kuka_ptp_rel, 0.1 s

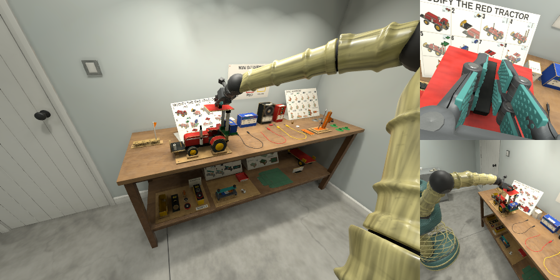R joints 154 39 23 102 78 27 69, 903 -348 326, 85 1 -53, 0 -100 -3, 17. Torso joints 476. Base. Head -19 30. Camera 136 -30 549, 82 -28 -51, -33 -95 0

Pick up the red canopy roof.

PTP_REL {A1 -0.21, A2 0.10, A3 -0.01, A4 0.22, A5 -0.81, A6 -0.02, A7 0.72}
GRIP(13.4)
